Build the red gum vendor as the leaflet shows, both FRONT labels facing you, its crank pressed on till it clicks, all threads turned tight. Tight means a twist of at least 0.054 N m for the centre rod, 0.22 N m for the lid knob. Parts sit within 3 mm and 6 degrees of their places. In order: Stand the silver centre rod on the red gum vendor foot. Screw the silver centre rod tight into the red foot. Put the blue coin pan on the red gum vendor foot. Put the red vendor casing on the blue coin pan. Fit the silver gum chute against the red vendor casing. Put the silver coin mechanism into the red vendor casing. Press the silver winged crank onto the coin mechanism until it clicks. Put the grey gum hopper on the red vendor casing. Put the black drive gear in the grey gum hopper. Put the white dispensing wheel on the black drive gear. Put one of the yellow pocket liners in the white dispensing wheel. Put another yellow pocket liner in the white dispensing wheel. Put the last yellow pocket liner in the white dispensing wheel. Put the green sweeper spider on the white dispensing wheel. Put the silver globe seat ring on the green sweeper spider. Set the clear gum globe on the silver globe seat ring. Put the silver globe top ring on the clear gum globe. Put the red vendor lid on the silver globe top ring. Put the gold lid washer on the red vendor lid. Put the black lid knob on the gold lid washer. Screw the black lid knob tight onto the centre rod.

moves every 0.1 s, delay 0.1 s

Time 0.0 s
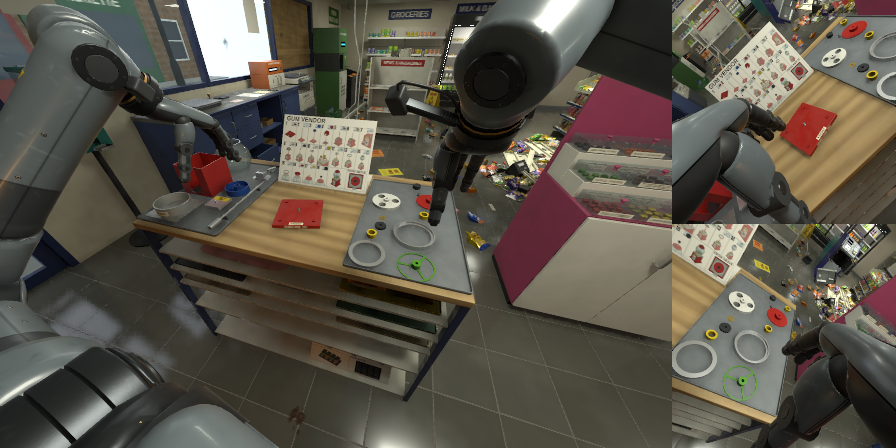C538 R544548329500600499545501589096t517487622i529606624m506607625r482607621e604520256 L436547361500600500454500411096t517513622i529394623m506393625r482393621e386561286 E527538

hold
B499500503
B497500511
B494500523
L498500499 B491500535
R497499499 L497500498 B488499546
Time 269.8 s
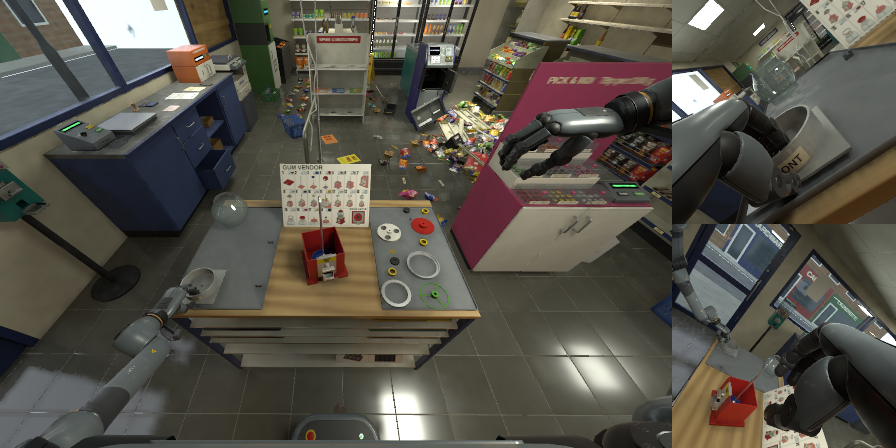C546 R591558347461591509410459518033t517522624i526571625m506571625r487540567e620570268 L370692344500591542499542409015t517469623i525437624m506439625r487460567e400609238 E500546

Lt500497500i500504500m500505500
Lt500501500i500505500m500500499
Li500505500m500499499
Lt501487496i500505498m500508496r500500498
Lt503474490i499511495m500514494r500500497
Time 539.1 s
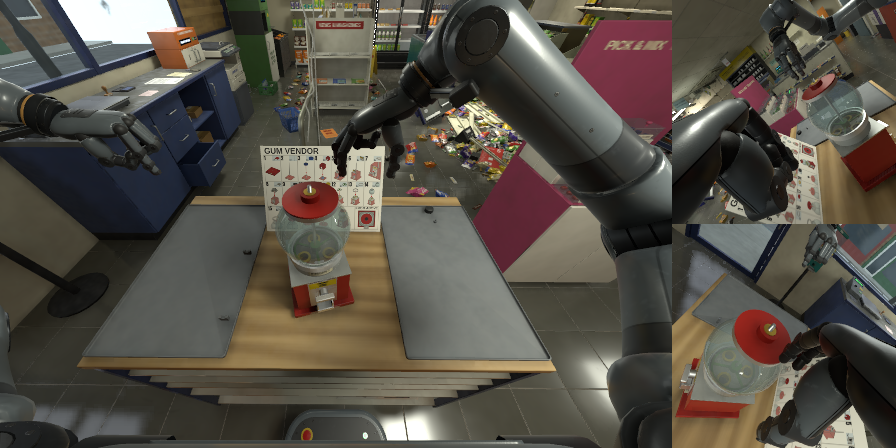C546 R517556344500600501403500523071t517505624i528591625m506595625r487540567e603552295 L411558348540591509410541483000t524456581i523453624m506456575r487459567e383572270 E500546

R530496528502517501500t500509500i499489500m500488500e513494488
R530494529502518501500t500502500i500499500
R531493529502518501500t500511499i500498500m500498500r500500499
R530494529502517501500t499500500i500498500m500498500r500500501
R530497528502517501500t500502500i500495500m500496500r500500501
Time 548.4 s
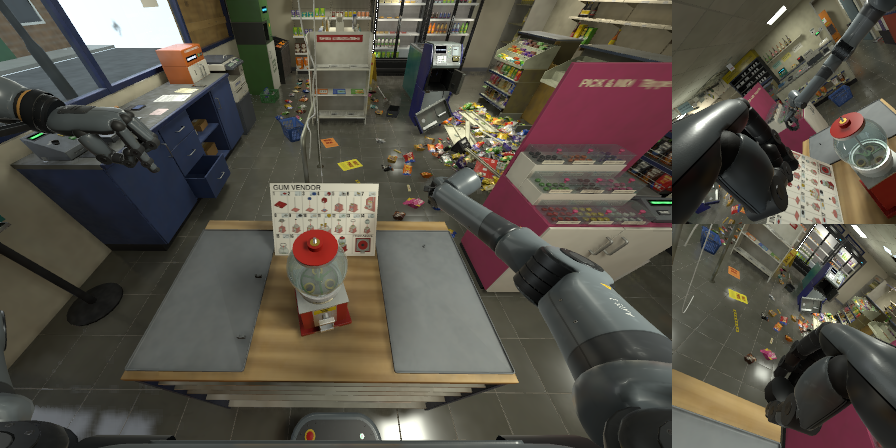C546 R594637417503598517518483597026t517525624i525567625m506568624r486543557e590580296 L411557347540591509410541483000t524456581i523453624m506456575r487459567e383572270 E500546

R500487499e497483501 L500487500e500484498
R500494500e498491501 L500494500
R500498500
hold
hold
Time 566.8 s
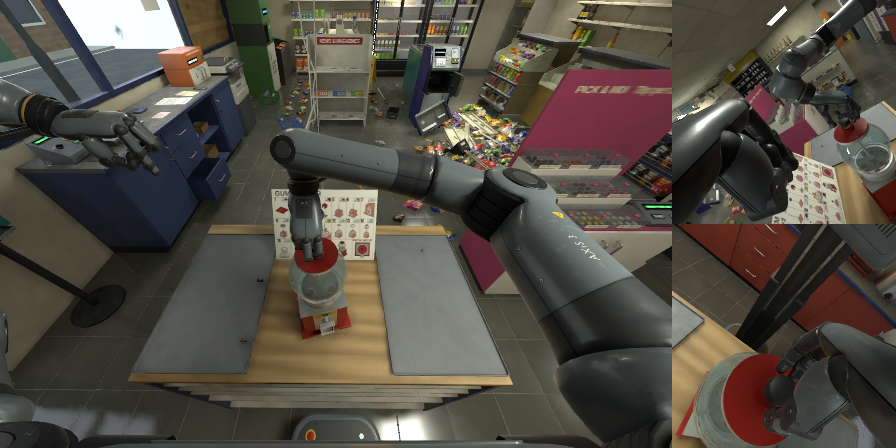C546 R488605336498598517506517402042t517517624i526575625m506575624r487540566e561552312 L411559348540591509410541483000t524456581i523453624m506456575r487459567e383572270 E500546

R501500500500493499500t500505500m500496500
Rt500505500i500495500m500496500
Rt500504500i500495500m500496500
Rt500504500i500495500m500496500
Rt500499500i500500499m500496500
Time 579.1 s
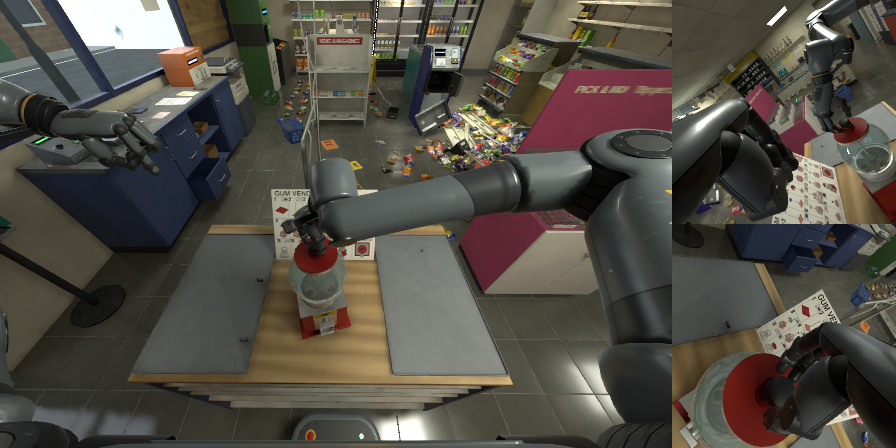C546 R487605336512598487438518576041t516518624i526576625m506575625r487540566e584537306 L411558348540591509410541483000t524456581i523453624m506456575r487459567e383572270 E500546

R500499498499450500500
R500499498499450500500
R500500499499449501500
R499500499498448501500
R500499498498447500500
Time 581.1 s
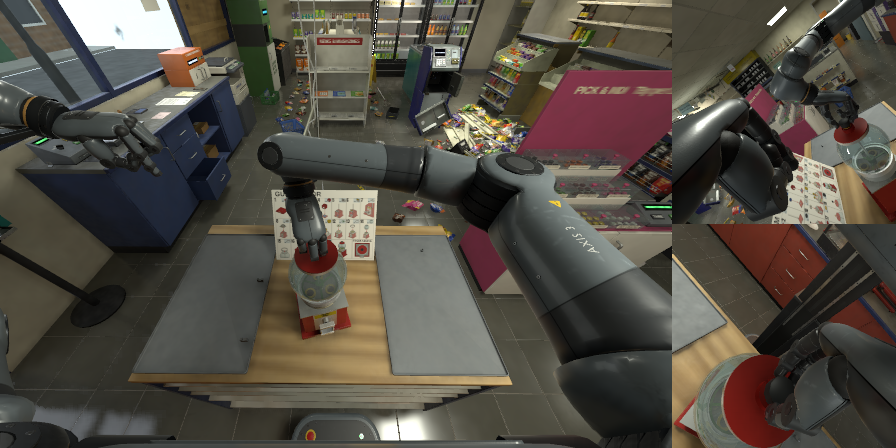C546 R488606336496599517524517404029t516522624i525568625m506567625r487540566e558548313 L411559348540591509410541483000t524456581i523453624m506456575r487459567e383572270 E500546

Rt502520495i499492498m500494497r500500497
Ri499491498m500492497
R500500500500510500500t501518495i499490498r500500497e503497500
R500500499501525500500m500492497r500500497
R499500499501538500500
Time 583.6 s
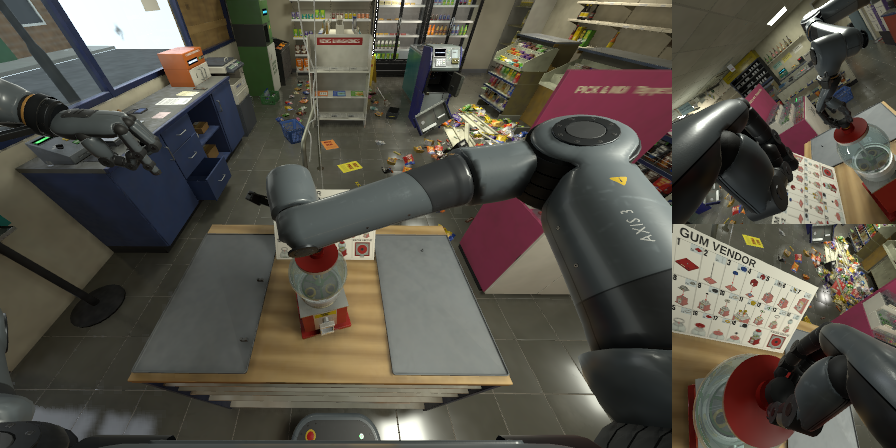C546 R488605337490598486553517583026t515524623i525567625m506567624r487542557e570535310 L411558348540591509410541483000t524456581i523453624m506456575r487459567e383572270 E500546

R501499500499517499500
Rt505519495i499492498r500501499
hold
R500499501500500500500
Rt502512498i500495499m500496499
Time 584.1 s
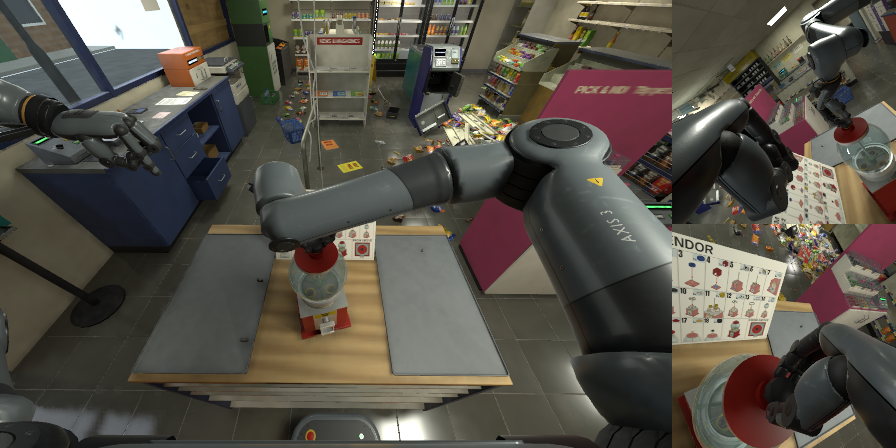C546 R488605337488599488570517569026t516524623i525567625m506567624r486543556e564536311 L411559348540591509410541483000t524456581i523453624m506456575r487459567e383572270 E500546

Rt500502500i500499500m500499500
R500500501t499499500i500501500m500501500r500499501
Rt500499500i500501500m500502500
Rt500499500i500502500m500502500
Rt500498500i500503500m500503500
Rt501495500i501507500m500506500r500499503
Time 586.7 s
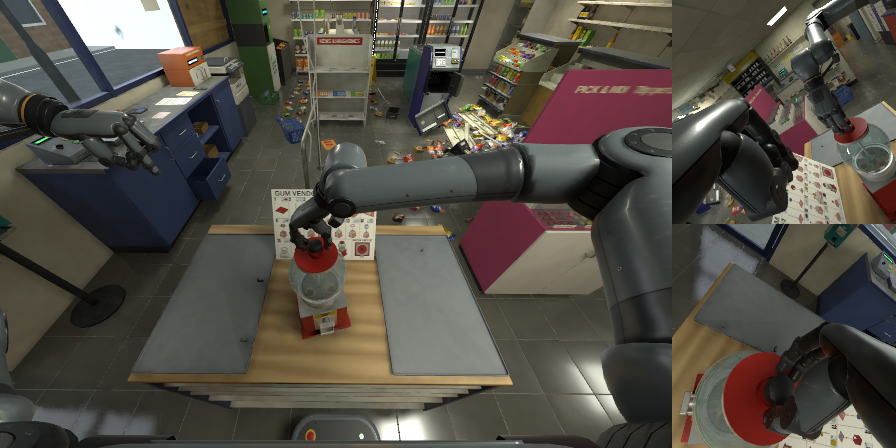C546 R488605336517598498402518513041t517518624i526575625m506576625r487540566e585537305 L411558348540591509410541483000t524456581i523453624m506456575r487459567e383572270 E500546

R500500498499449500500
R500499498499448500500
R501499499499447499500e469511510
R501500499499447499500
R501499499499447499500e466504507
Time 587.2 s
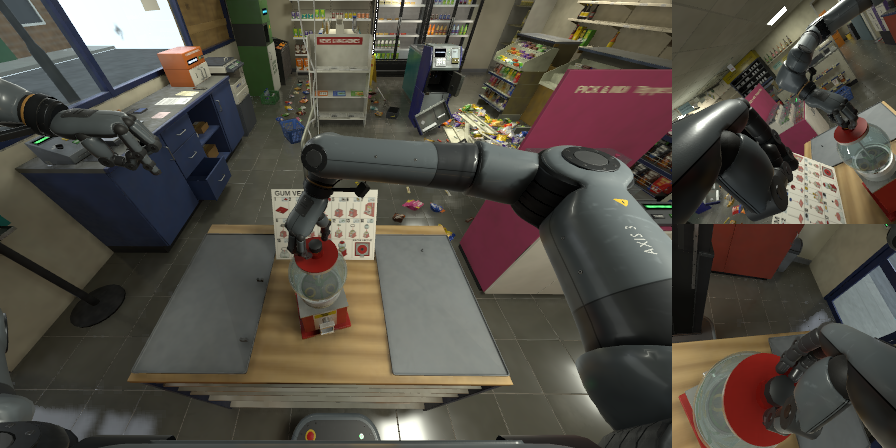C546 R488605336511598513434518427041t517518624i526575625m506576625r487540566e574544310 L411558348540591509410541483000t524456581i523453624m506456575r487459567e383572270 E500546

R502499499499449499500
R502499500500453499500
R501499501500461499500t500503500i500497500m500497500e478497502
R501499500500477499500t500506500i499494500m500494500
R501500499500492499500
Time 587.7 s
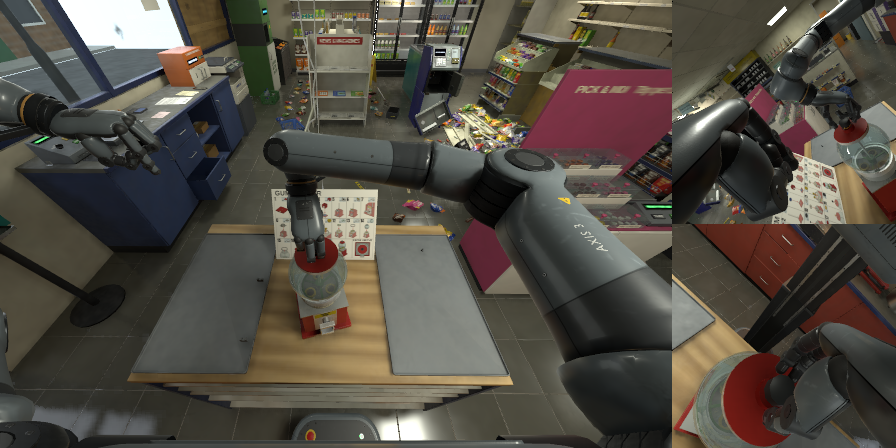C546 R488605336496598517517517403040t517518624i526575625m506575625r487540566e559545313 L411558348540591509410541483000t524456581i523453624m506456575r487459567e383572270 E500546

R501500500t500505500i499494500m500494500
Rt500505500i499494500m500494500
Rt500500499i500499500m500497500
Rt501507498i500496498m500497498
Rt502514497i499493498m500494497r500500497
R500500501500502500500t502515497
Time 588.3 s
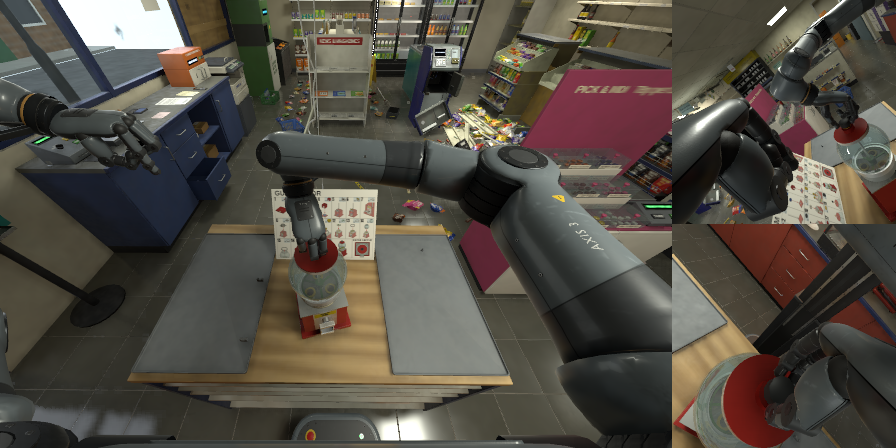C546 R488605336496599516525517405030t516523624i526569625m506568625r487540566e558545313 L411558348540591509410541483000t524456581i523453624m506456575r487459567e383572270 E500546

R500500500500514500500t501513497r500500497
R500500499501529500500i499492498r500500497
R500500499501542500500r500500497
R499500500501549501500t502514497i499491498m500493498r500500497e527497497
R499500500501551501500t503516496r500500497
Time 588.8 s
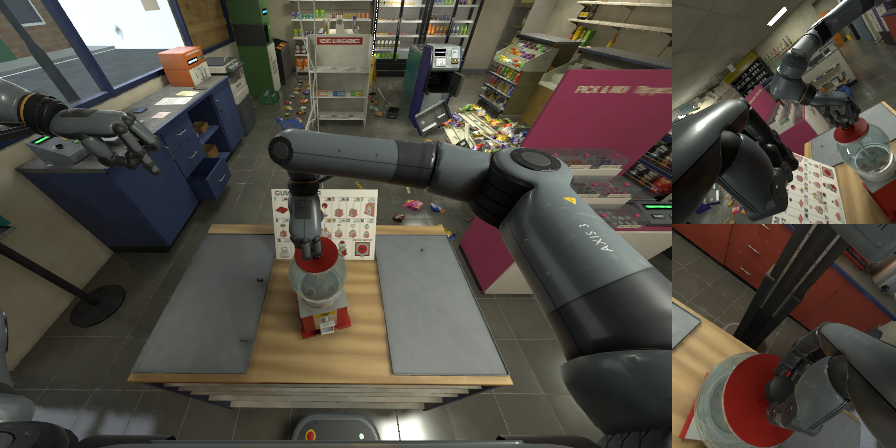C546 R488605336503598517485518403027t516525623i526569625m506568624r487540562e564546312 L411558348540591509410541483000t524456581i523453624m506456575r487459567e383572270 E500546

R499500500500552500500t503518495i499490497m500492497e531493493
R498500501500553500500r500501498
R499500501501553501500e529486490
R499500501502551501500i499490498r500501499
R499500501501550500500
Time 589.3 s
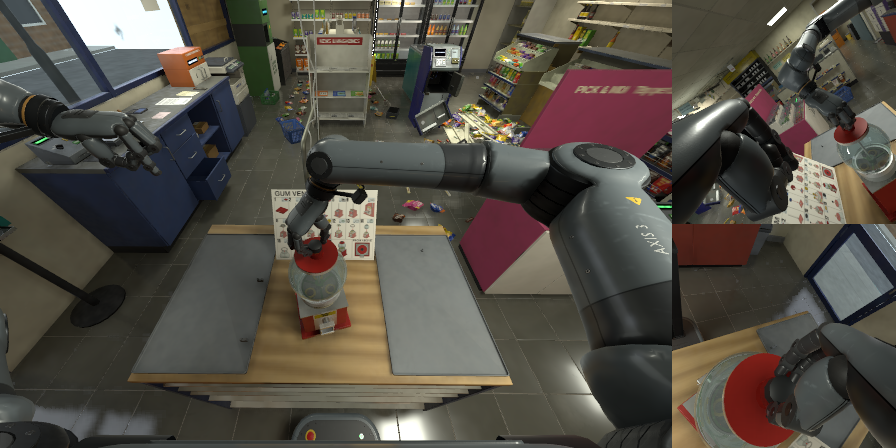C546 R488605336517598507410518460027t516525623i525569624m506567624r487541558e579541308 L411559348540591509410541483000t524456581i523453624m506456575r487459567e383572270 E500546

R499500502501550500500r500501499
R499500502501549501500e509483493
R499500501501549501500e506498497
R500500502501551500500
R500500503501553500500
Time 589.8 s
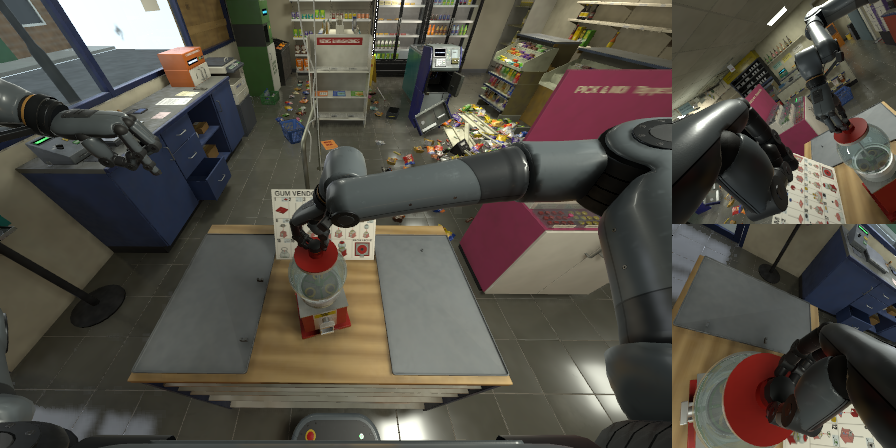C546 R487605336515598491415518549027t516524623i525568625m506567624r487542557e586535305 L411558348540591509410541483000t524456581i523453624m506456575r487459567e383572270 E500546

R500500502501553500500
R500499502501553500500
R500499502501553500500
R501499502500553499500e469500510
R501499502500553499500e465495509
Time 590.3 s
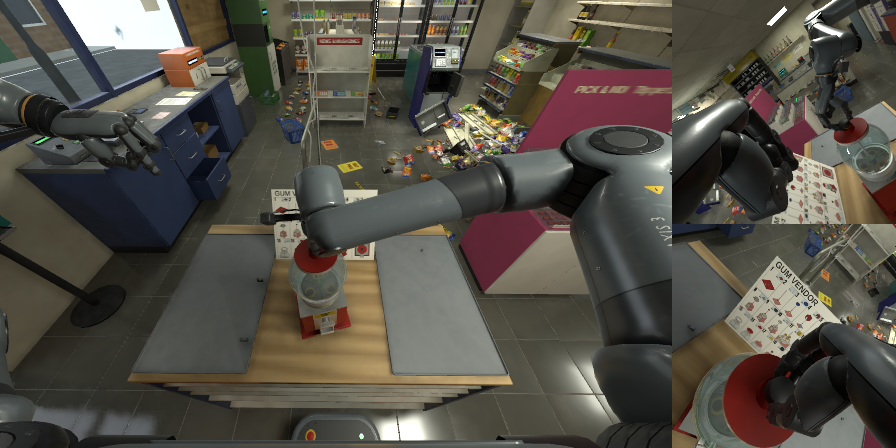C546 R487606337500598483496517598027t515524623i525568625m506567624r487542557e578537308 L411558348540591509410541483000t524456581i523453624m506456575r487459567e383572270 E500546

R500499501501549499500e467495507
R501499501500543499500
R500499501500529499500t505519496i499492498r500501499
R500499501500512499500
hold
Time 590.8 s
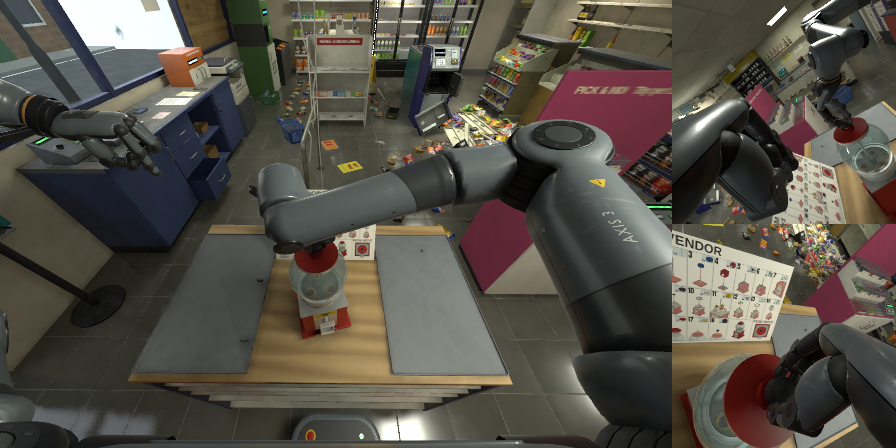C546 R488606337488599488569517570027t515524623i525568625m506567624r486542557e565537312 L411559348540591509410541483000t524456581i523453624m506456575r487459567e383572270 E500546

hold
Rt505518495m500494498
Rt502509498i500496499m500497499
Rt499500500i500499500m500500499
Rt500499500i500501500m500501500
Rt500498500i500502500m500502500
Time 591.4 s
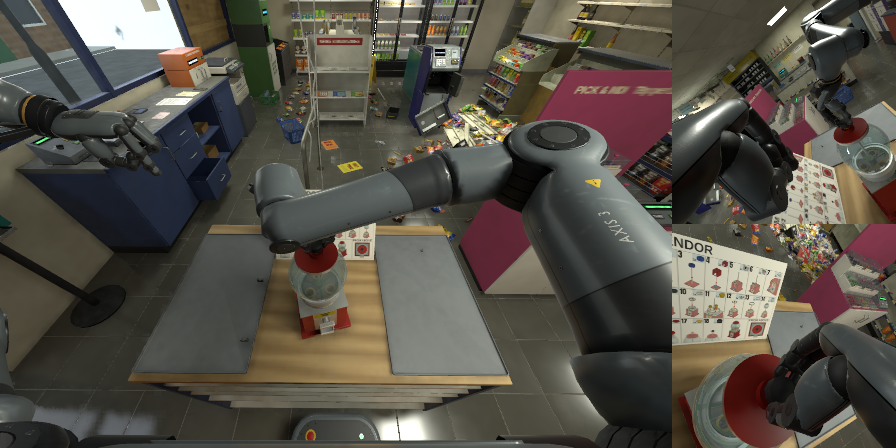C546 R488606337488599488571517569028t515524624i525569625m506568624r486543556e564537312 L411559348540591509410541483000t524456581i523453624m506456575r487459567e383572270 E500546

Rt501499500i500503500m500502500
Rt501498500i500504500m500503500
Rt501495500i500505500m500506500r500498504
Rt501496500m500505500r500499505
Rt501498500r500499505
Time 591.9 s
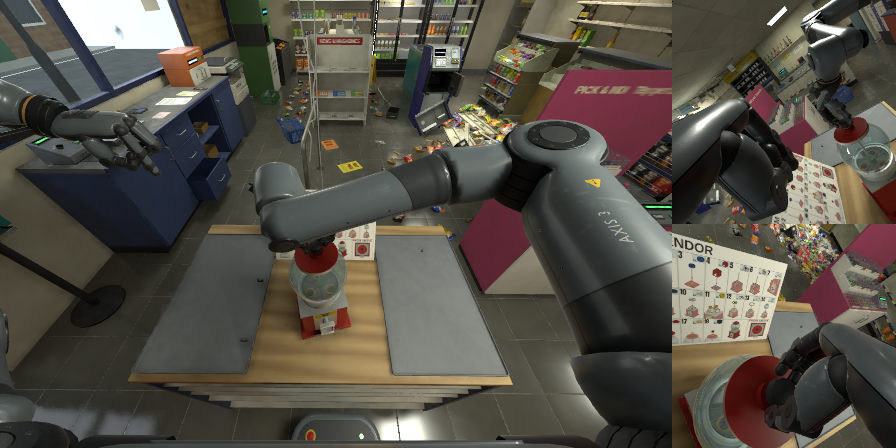C546 R488606337488599488571517569036t516520624i526573625m506572624r486543557e564537311 L411559348540591509410541483000t524456581i523453624m506456575r487459567e383572270 E500546

Rr500499506
R500500500500491500500r500499505
R499500500499476500500r500499504e514494497
R499500500499463500500r500500502
R500500500500455500500
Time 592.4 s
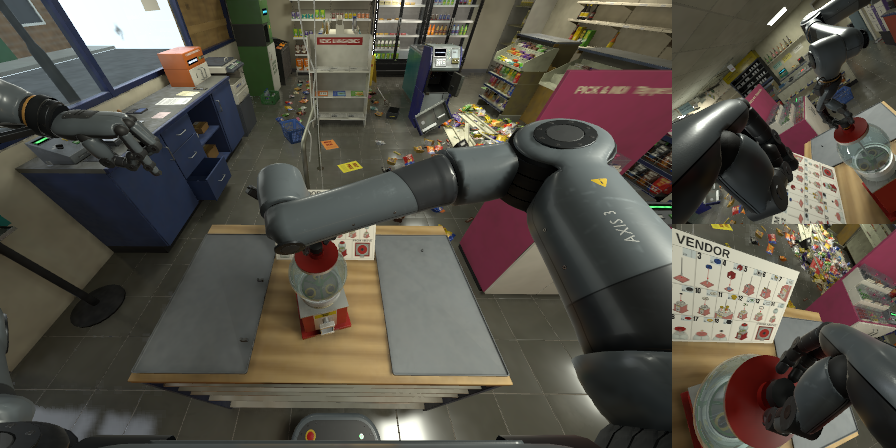C546 R488606337490598486558517580041t517518624i526575625m506575624r487541565e567536311 L411559348540591509410541483000t524456581i523453624m506456575r487459567e383572270 E500546

R500500499500450500500r500500501e530498492
R500500499499449500500
R499500499499449500500e526500491
R498501499499449501500
R499501499499449501500
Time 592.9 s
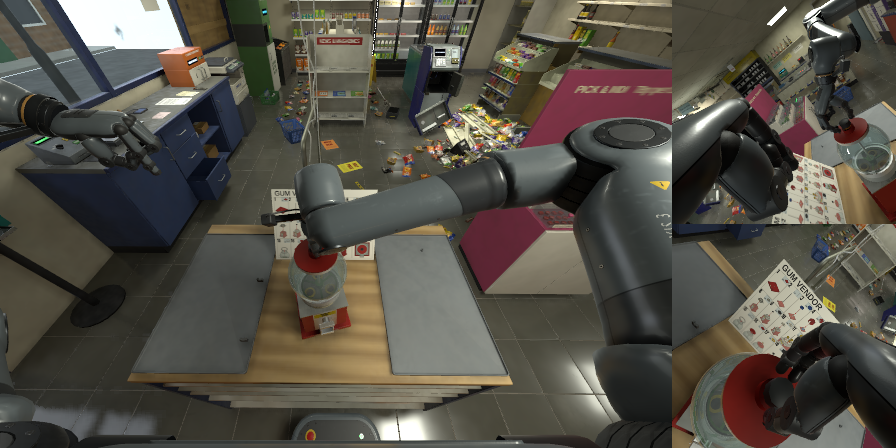C546 R487606337506598483471518594041t517518624i526575625m506575624r487540567e580535307 L411558348540591509410541483000t524456581i523453624m506456575r487459567e383572270 E500546

R500500499499449500500e512497494
R500499498499450500500
R499499499499451501500
R499500499498451501500
R500500498498450500500
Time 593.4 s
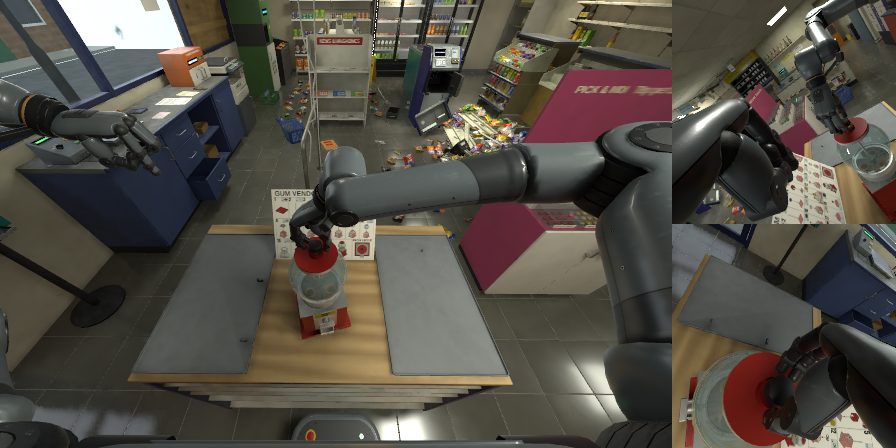C546 R487606336517598495406518529041t517518624i526575625m506575624r487540567e586535305 L411559348540591509410541483000t524456581i523453624m506456575r487459567e383572270 E500546

R501500498499449500500
R501500498499449500500
R501499498499449500500e474512510
R501499499499449499500
R501499499499452499500
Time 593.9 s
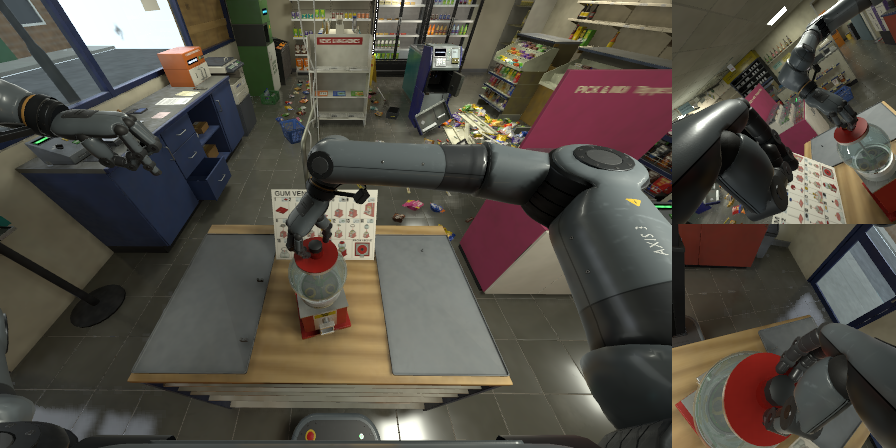C546 R488606336513599511422517440041t517518624i526575625m506575624r487540567e577543309 L411559348540591509410541483000t524456581i523453624m506456575r487459567e383572270 E500546

R501500499499459499500
R501500499499471499500t500505500i500495500m500496500e481500503
R501500499500487499500
Rt500505500i500495500m500496501
Rt500505500i499495500m500496500
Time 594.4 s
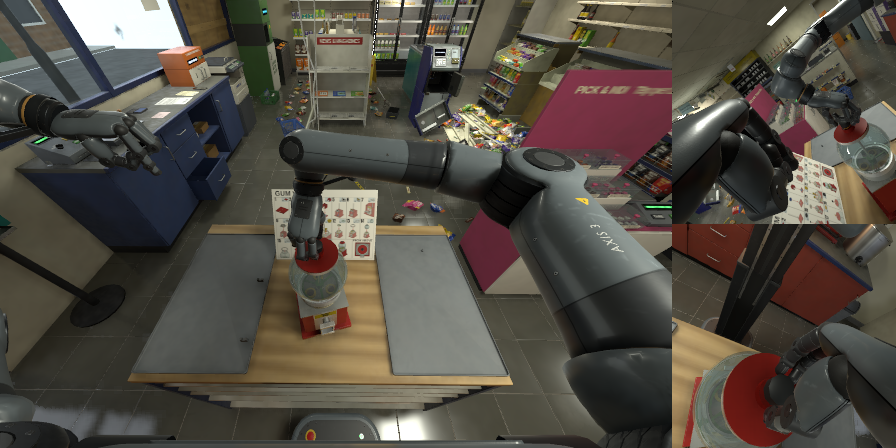C546 R488606336505599517473517405035t517521624i526572625m506573624r487540567e566545312 L411559348540591509410541483000t524456581i523453624m506456575r487459567e383572270 E500546

Rt500504500i499495500m500495500
Rt500499500i500497500m500495500
Ri500500499m500495500
Rt501505499i500496499m500499499
Rt501514497i499493498m500497498r500500498
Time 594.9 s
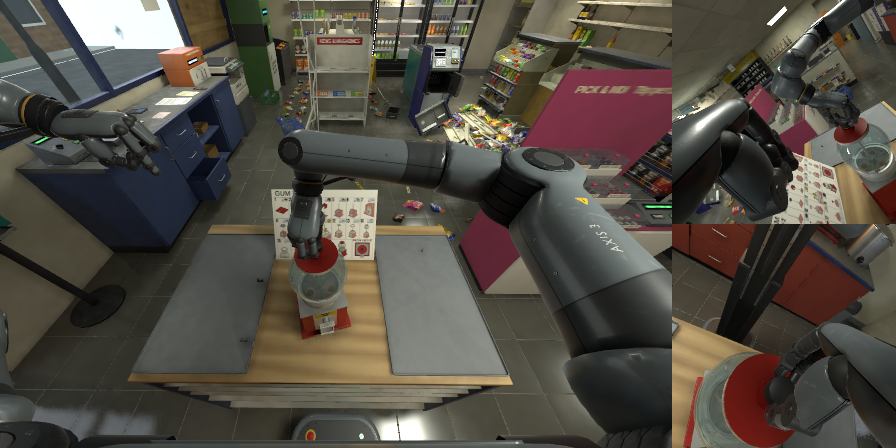C546 R488606336505598517473517405030t516522624i525568625m506567625r487540567e566545312 L411559348540591509410541483000t524456581i523453624m506456575r487459567e383572270 E500546

Rt501517497i499492499m500496498r500500497
R500500501500508500500t501515497
R499500500500524500500i499492498m500495498r500500497
R499500500501538500500r500500497
R499500500501548500500i499491498m500494498e530492492
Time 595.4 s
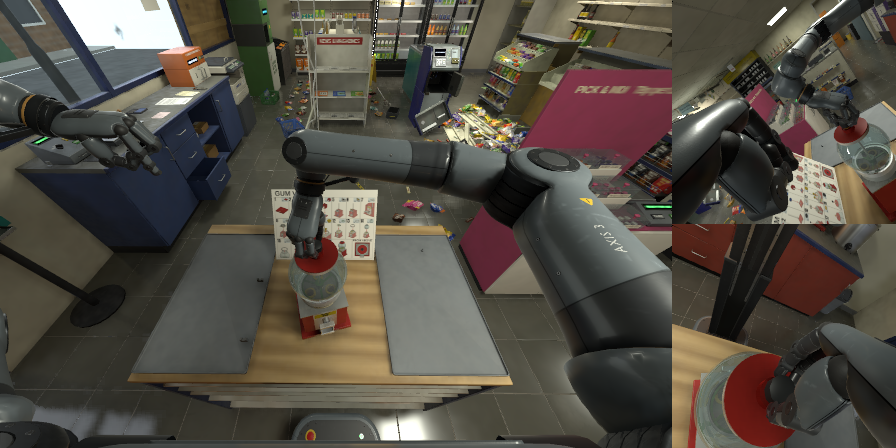C546 R488606336508598515457517411026t516525624i525568625m506567624r487540564e568545312 L411559348540591509410541483000t524456581i523453624m506456575r487459567e383572270 E500546

R499500501501553501500t503515496r500500497
R499500502501554501500t503517496i499490498m500493498e527483490
R499501502501553500500t503519495r500500497
R499501502501552500500i499489497r500501497
R499500502501550501500
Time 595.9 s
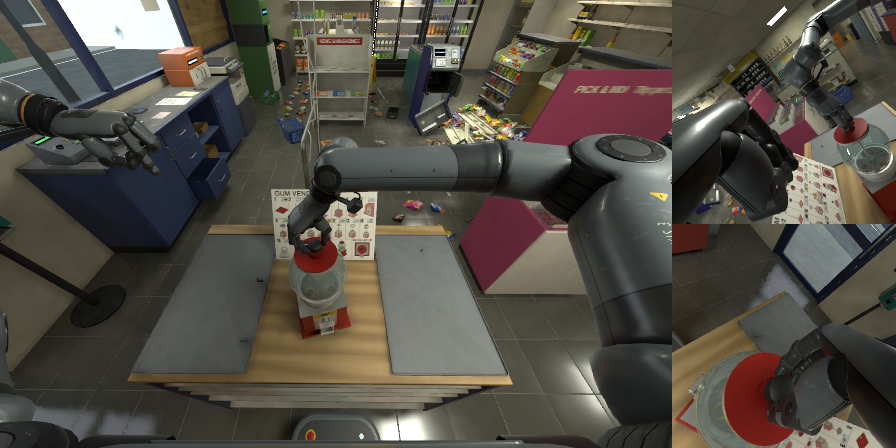C546 R487606336518598503403518485026t516525624i525568625m506567624r487541559e582538307 L411558348540591509410541483000t524456581i523453624m506456575r487459567e383572270 E500546

R499501502501548501500
R500500502501548501500r500501499e503505499
R500500502501550500500
R500500503501554500500
R500500502501554500500
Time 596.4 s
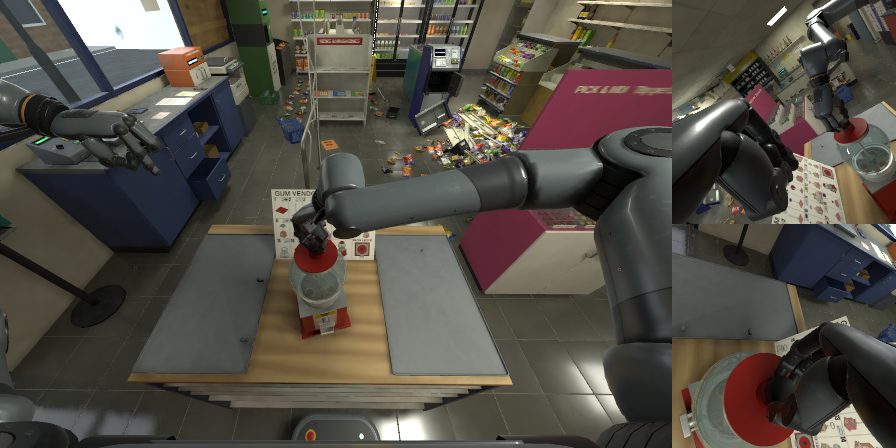C546 R487606336512598487431518570026t516525624i525567625m506567624r487542557e586536305 L411558348540591509410541483000t524456581i523453624m506456575r487459567e383572270 E500546

R500500502501555500500e475500510
R500500503501554500500
R501500502501554500500e469499509
R501499502500548499500e469494507
R500499502500539499500t505519495i499491498r500501500
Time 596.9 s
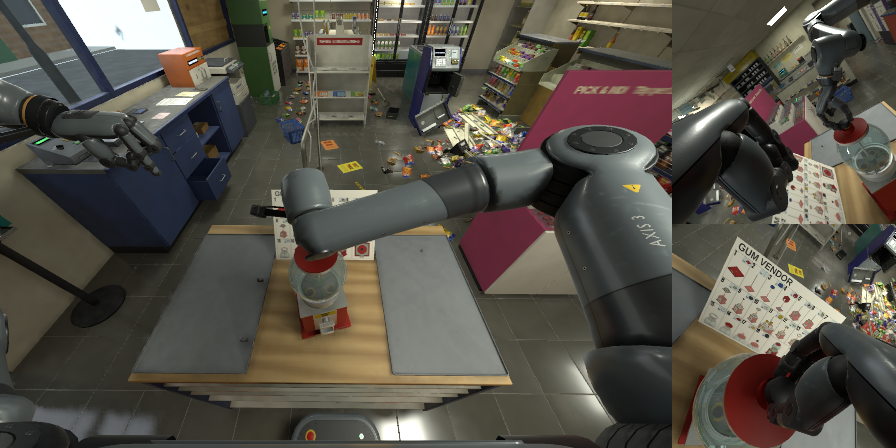C546 R487606337495598483524517595026t515525624i525567625m506567624r486542556e573537310 L411558348540591509410541483000t524456581i523453624m506456575r487459567e383572270 E500546

R500499501500522499500
hold
R500499502500502500500
hold
hold
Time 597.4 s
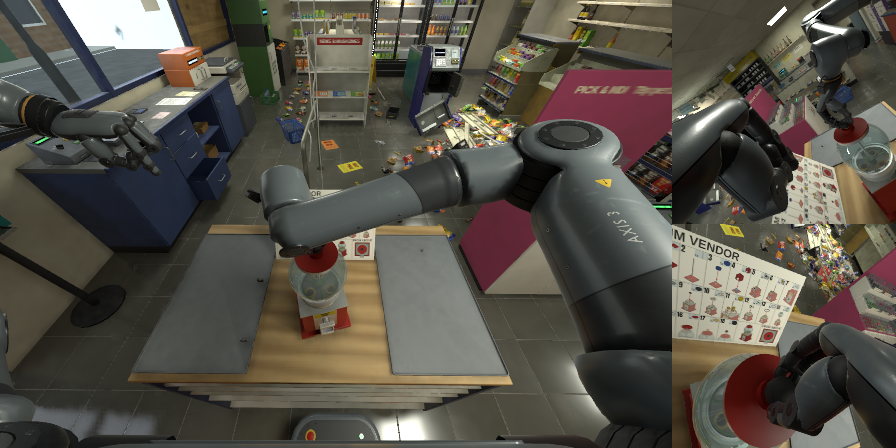C546 R487606337490599486557517580026t515525624i525567625m506567624r486543556e567537311 L411558348540591509410541483000t524456581i523453624m506456575r487459567e383572270 E500546

Rt505515497i499493498m500494498
Rt502505499i500498499m500498499
Rt500499500i500501500m500501500
Rt500499500i500501500
Rt500499500i500502500m500502500
Rt501499500i500503500m500503500
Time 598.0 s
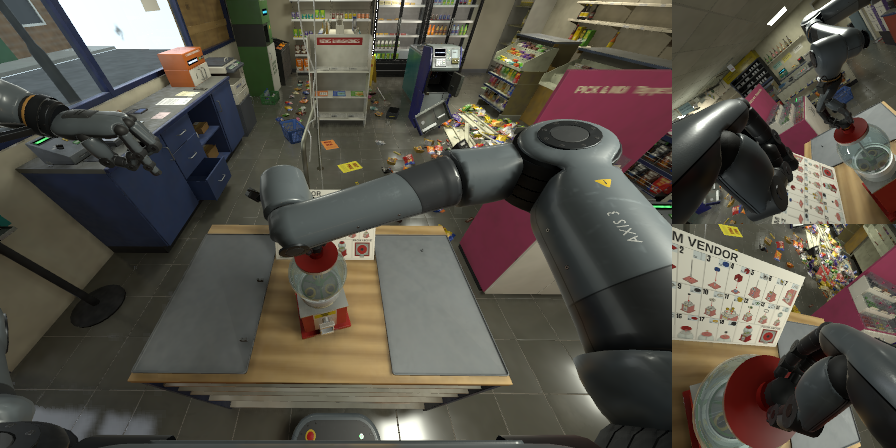C546 R487606337490599487558517580030t514522624i525568625m506568624r486543556e567537311 L411559348540591509410541483000t524456581i523453624m506456575r487459567e383572270 E500546

Rt501496500i501507500m500506500r500499502
Rt502494500i501507500m500506500r500499505
Rt502496500r500499505
Rt502499500i500502500r500499505
R500500499499497500500r500499505
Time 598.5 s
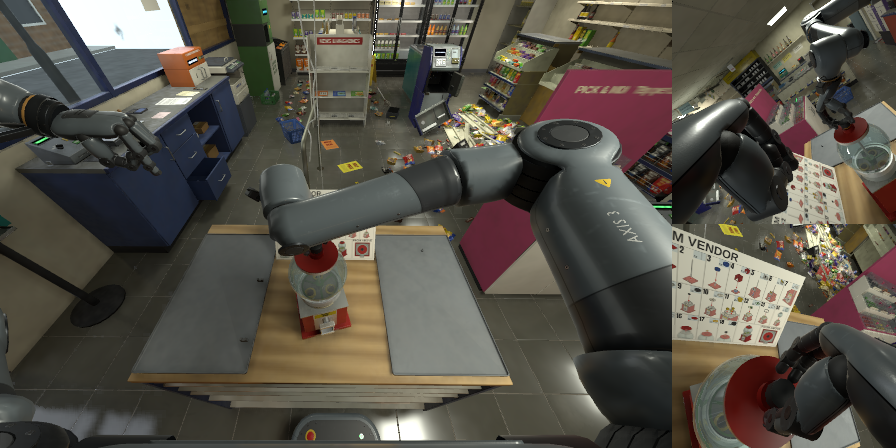C546 R487606337490599486558517580042t516517624i526576625m506575625r487542561e567537311 L411559348540591509410541483000t524456581i523453624m506456575r487459567e383572270 E500546

R500500499500484499500r500499504e507495498
R499500500501470499500t500501500r500499503
R499500500501458500500
R500501499500451500500e531497491
R501500499500448500500r500500501
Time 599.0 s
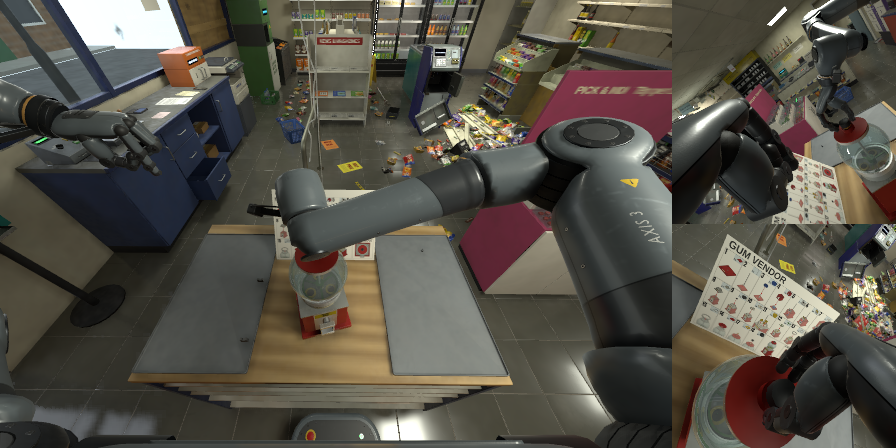C546 R487606337499599484511516598041t517518624i526576625m506575625r487540566e573535310 L411559348540591509410541483000t524456581i523453624m506456575r487459567e383572270 E500546

R500500499501448501500
R499500499501448501500e524500490
R499501499500448501500
R499500499500450502500
R500500499500453502500
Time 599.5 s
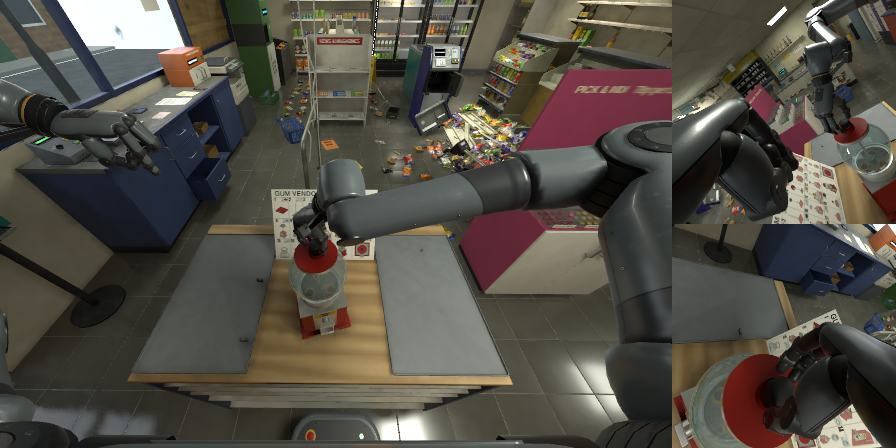C546 R487606336511599491424514564041t517518624i526576625m506575625r487540567e586534304 L411558348540591509410541483000t524456581i523453624m506456575r487459567e383572270 E500546

R501500499499455502500
R500499499499457501500
R500499499499455501500e491524508
R500500499498452501500
R501501499498449501500
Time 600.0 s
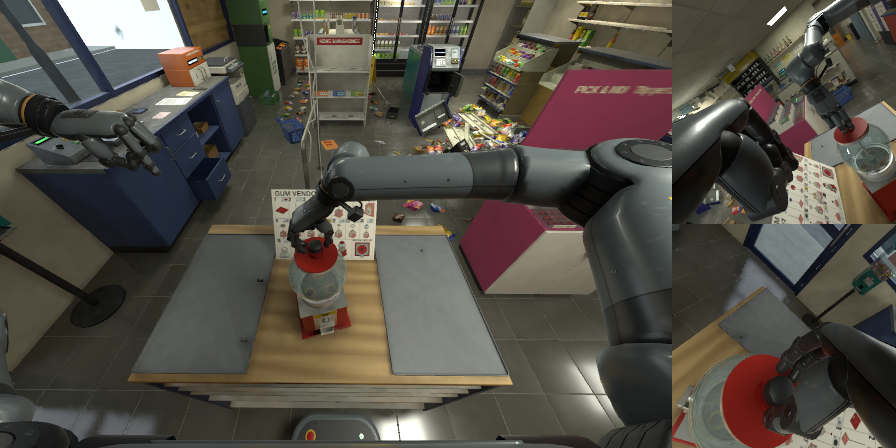C546 R488606336511599502402512483041t517518624i526576625m506575625r487540567e586540305 L411559348540591509410541483000t524456581i523453624m506456575r487459567e383572270 E500546

R501499499498447502500
R501499499498447501500
R500500500498448500500e459505511
R500500500497450499500e457498509
R500499499498456499500
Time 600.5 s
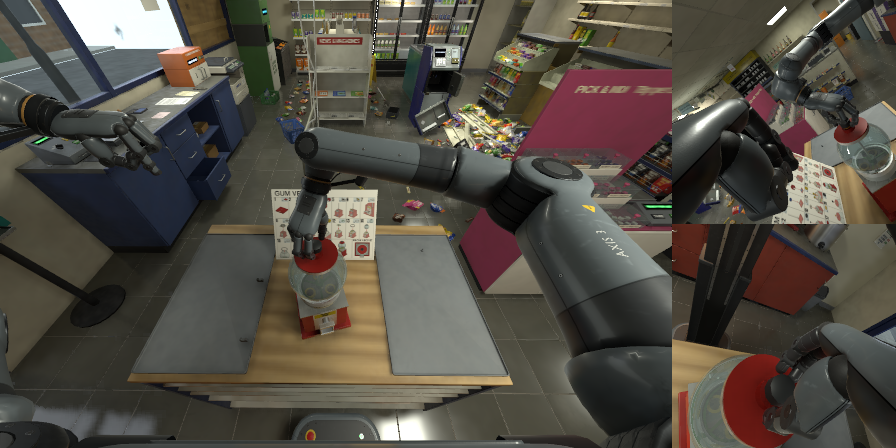C546 R488606337502600508461508408041t517518624i526576625m506575625r487540567e569548311 L411558348540591509410541483000t524456581i523453624m506456575r487459567e383572270 E500546

R500499499499468499500t500505500i500495500m500496500e474497503
R501499500499483499500m500495500
Rt500505500i499494500m500495500
Rt500505500i499494500m500495500
Rt500504500i499494500m500495500
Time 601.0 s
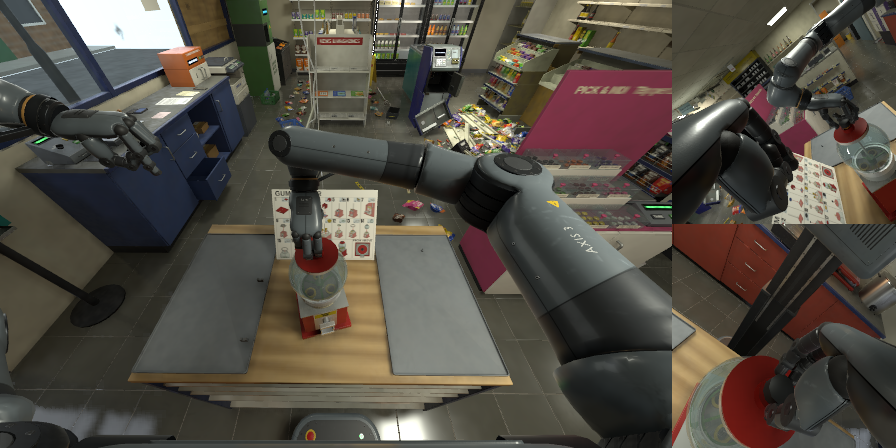C546 R488606336500600506499506400031t517523624i526570625m506570624r487540567e558548313 L411559348540591509410541483000t524456581i523453624m506456575r487459567e383572270 E500546

Rt500505500i500499500m500495500
Rt501510497i500494498m500496498r500500499
Rt502523493i499488496m500490496r500500497
Rt504535486i498481494m500485493
Rm500484493r500500497
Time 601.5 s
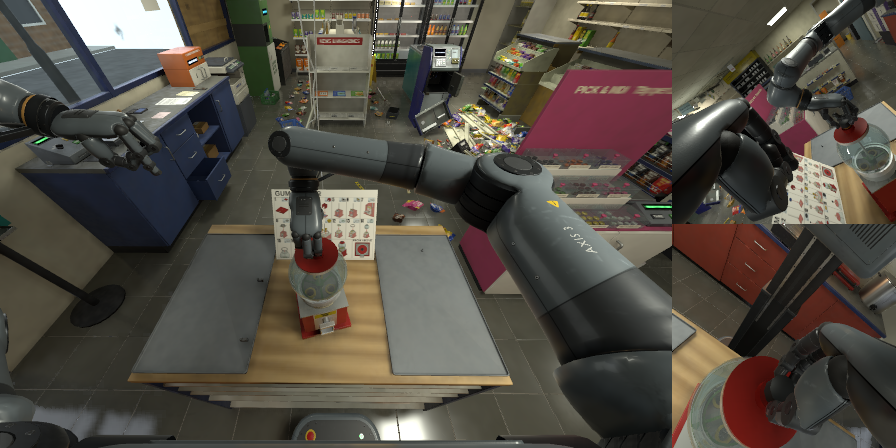C546 R488606336500600506499506400025t517526623i525568624m506568624r487540565e558548313 L411559348540591509410541483000t524456581i523453624m506456575r487459567e383572270 E500546

R500500499501506500500t504534486i498481494m500483493r500500497
R500500499501519500500r500500497
R500500499501532500500t505534486r500500497
R499500500501542500500r500500497e533496495 Le500500500
R499500500501547501500
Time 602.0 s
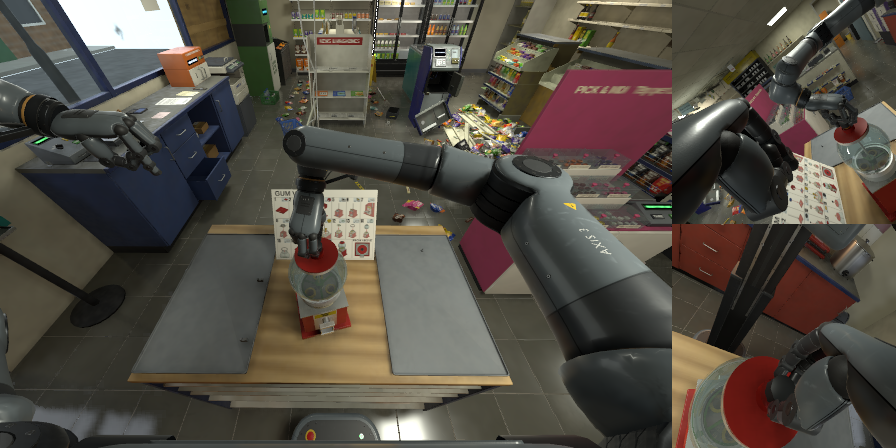C546 R488606336503600506464507407024t515526623i525567624m506567624r487540561e564548312 L411559348540591509410541483000t524456581i523453624m506456575r487459567e383572270 E500546

R499500500501549501500r500501497e540491490
R499500500501550500500
R498501501501550500500e532481487
R498501501501547500500t507535486r500501499
R499500501501541500500
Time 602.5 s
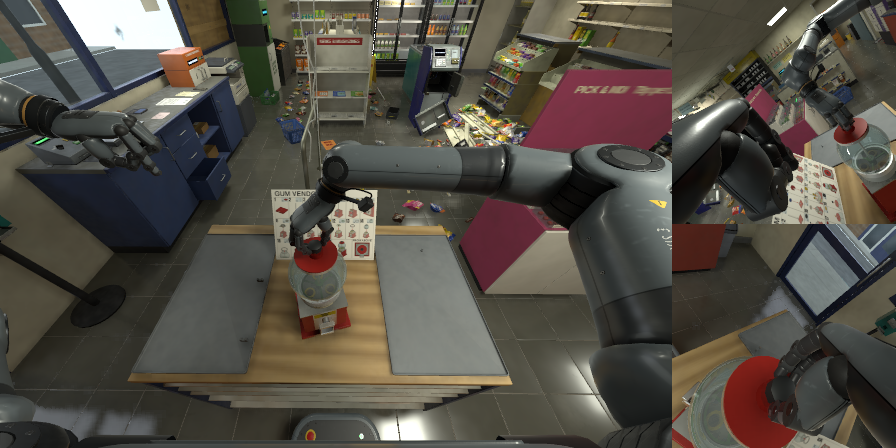C546 R487606336507600502404508473024t514526623i525566624m506567624r487541557e583542307 L411558348540591509410541483000t524456581i523453624m506456575r487459567e383572270 E500546

R499500502501532501500
R499500502500516500500
Rt509535486r500501500
hold
hold
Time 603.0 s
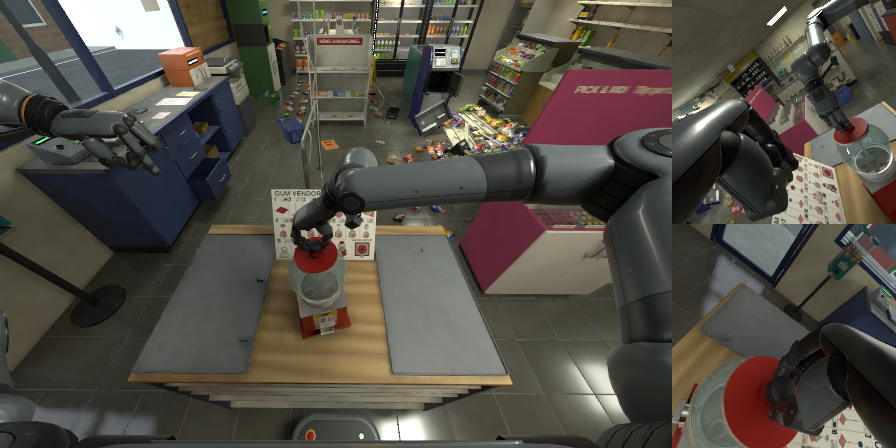C546 R487606336507600499401507509024t514526623i525566624m506567624r486543557e589536304 L411558348540591509410541483000t524456581i523453624m506456575r487459567e383572270 E500546

R499500502501513499500t510536486
R499500502501524499500
R499500502501527500500
R499500502500526500500e500496499
R499500502500517500500
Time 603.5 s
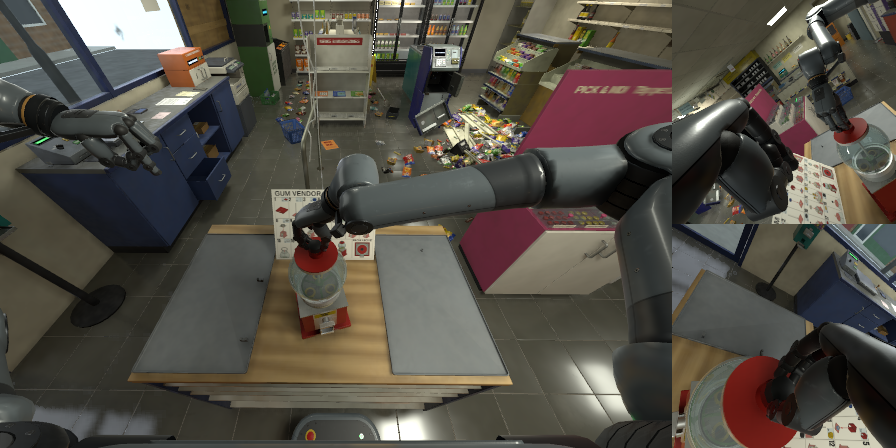C546 R487606336506600497409507540024t516526624i525566624m506566624r486543557e590534303 L411558348540591509410541483000t524456581i523453624m506456575r487459567e383572270 E500546

hold
hold
hold
R499500502500513499500
R499500502500524499500
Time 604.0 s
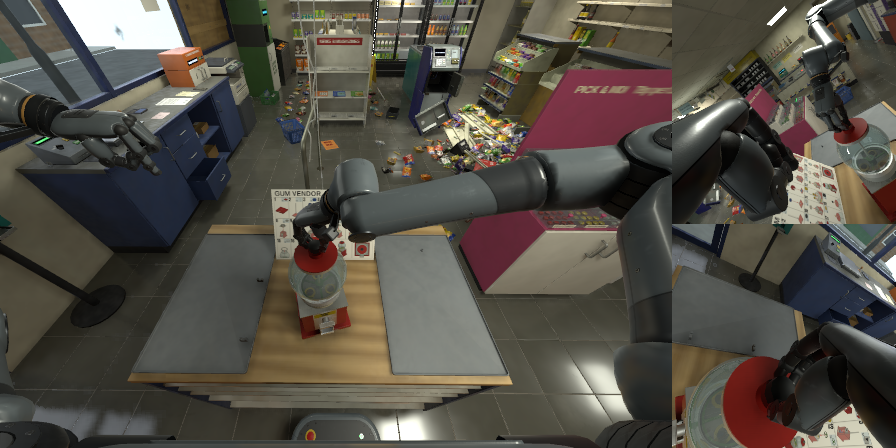C546 R487606336505600496414507551024t515525624i525566624m506566624r486543557e590533302 L411558348540591509410541483000t524456581i523453624m506456575r487459567e383572270 E500546

R499500502500528500500
R499500502500527500500
R499499502500517499500
R499499502500507499500
Rt511537485i499484495m500485494
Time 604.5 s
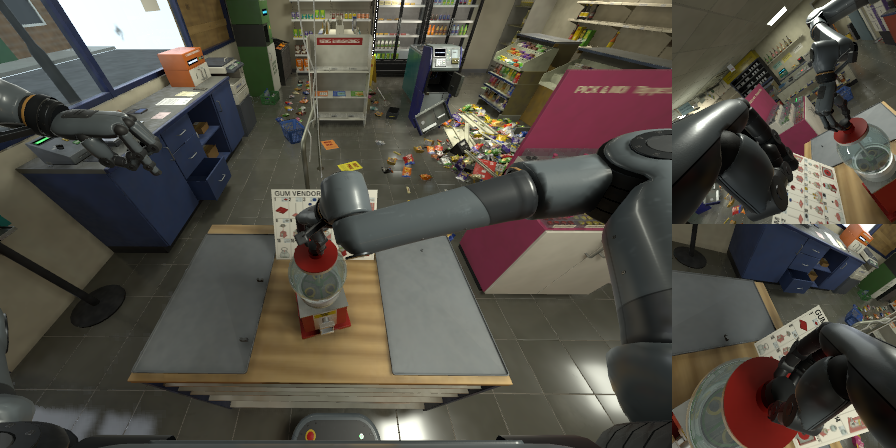C546 R487606336504600494440507580024t514525624i525565624m506566624r486543557e588536304 L411558348540591509410541483000t524456581i523453624m506456575r487459567e383572270 E500546

hold
R500499502500502499500
R500500502500509499500e495496502
R499500502500516499500
R499499502500519499500
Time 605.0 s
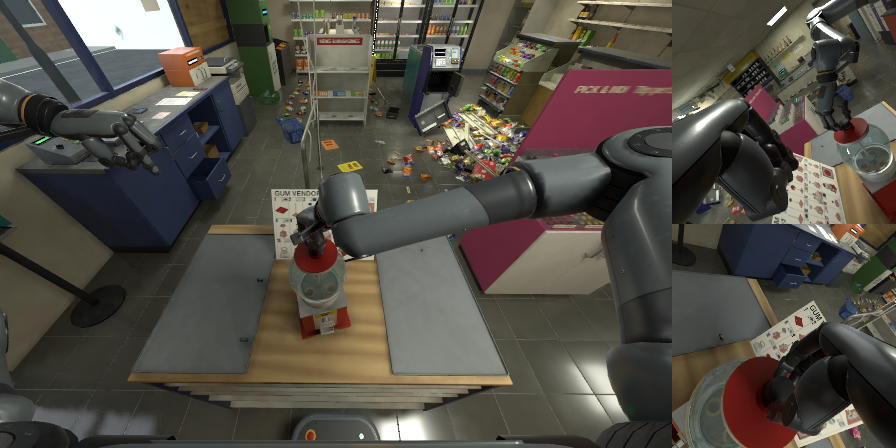C546 R487606336503600495447506584024t515525624i525565624m506567624r486543557e588535304 L411558348540591509410541483000t524456581i523453624m506456575r487459567e383572270 E500546

R500499502500518499500
R500499502500512499500
hold
hold
R500499502499513500500t511537484
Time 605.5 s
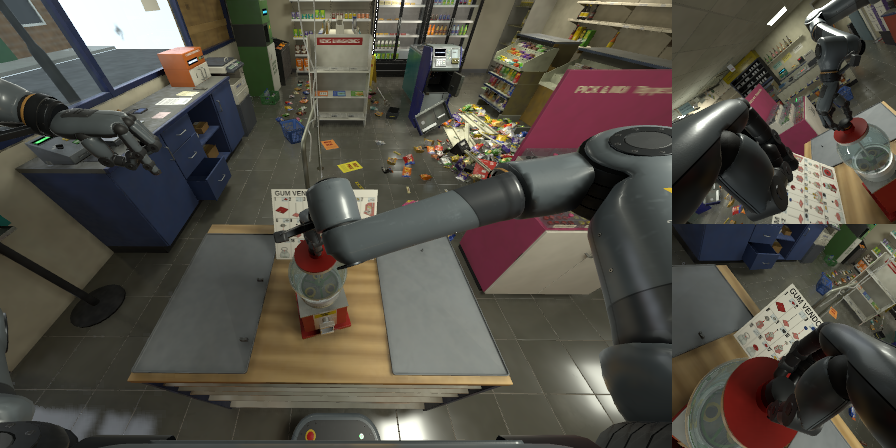C546 R487606336502600494464506593024t515525624i525565624m506566624r486543557e584536306 L411558348540591509410541483000t524456581i523453624m506456575r487459567e383572270 E500546

R500499502499525500500
R500499502499528499500e478499508
R500499502500527499500
R502499502500518499500
hold
